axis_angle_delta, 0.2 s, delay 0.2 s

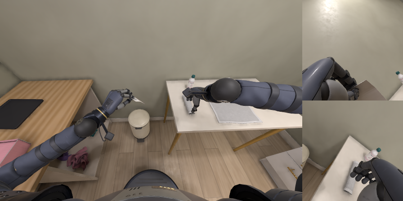R 449 -204 975, 0 0 -100, 100 0 0, 62, tips 15 8 124, 21 86 125, 4 85 126, -13 86 121, -27 87 110. L 464 98 1007, 67 -52 -53, -41 33 -85, 0, tips 14 -42 123, 19 -52 125, 4 -53 125, -12 -46 120, -28 -50 109. Base. Head 0 49. Camera 122 0 1374, 66 0 -75, 0 -100 0

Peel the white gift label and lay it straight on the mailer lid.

right position: 0.4 0.0 -0.2; rotation: 0.01 1.00 -0.02 0.3; gripper: 6.2; thumb: 0.0 0.1 0.0; index: 0.0 0.0 0.0; middle: 0.0 0.0 0.0; ring: 0.0 0.0 0.0; little: 0.0 0.3 -0.1
left position: 0.5 0.0 -0.2; rotation: 0.00 1.00 -0.03 0.3; thumb: 0.4 -1.3 -0.5; index: 0.0 1.3 -0.6; middle: 0.1 0.5 -0.3; ring: -0.1 0.1 0.0; little: 0.0 -0.1 0.0
base: 8.1 0.0 0.0
